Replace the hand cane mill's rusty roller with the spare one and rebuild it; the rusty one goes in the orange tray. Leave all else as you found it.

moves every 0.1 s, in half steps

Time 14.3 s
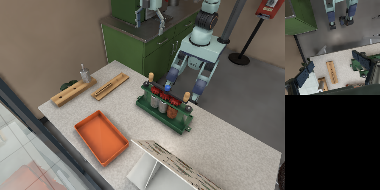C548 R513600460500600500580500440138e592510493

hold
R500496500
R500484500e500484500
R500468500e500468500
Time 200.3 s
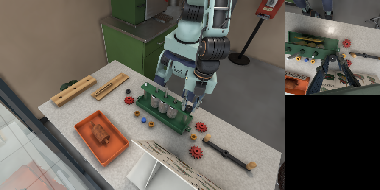C548 R555631350500600500593500465028e555495409

R499498496499616499500
R497498497497616500500
R497498497499618501500
R497498497500616500500
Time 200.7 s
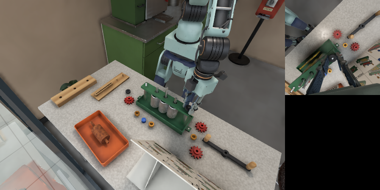C548 R555631350500600500532500405028e562495408

R497498497499616499500
R497498497499616501500
R497498497499616501500e527502497
R497498497500614500500
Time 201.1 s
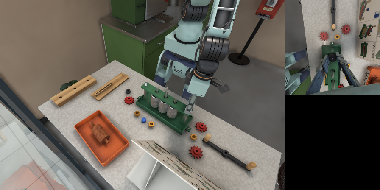C548 R555631350500600500448500415028e568496407

R496498498500616500500
R497498500500616500500
R497498500500616500500
R497498500500616500500
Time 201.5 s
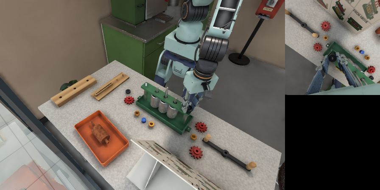C548 R554631350500600500401500485028e575497406

R499498499500590500500e546510494
R499498499500542500500
R499498499500512500500
hold
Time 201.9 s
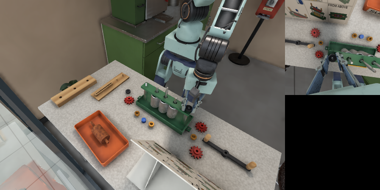C548 R554631350500600500404500527028e581498405

hold
R499498499500498500511
hold
hold
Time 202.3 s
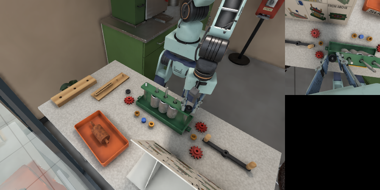C548 R554631349500600500404500527031e581498405

hold
R500500503500472500500
R500500503500426500500
R500500503500396500500
